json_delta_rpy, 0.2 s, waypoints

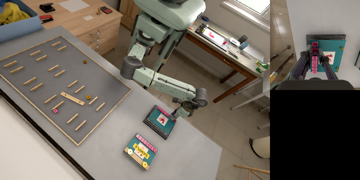R 477 450 861, 0 -1 -100, 100 -3 0, 18. Base. Camera 990 278 1554, -58 -14 -80, -56 79 26

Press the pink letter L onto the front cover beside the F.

{"arm": {"position": {"x": -0.3, "y": 1.4, "z": -5.5}, "rotation": {"roll": 0.0, "pitch": 0.0, "yaw": -0.5}, "grip": 0.00}, "base": {"forward": 0.1, "left": 0.1, "turn_left": 0.0}}
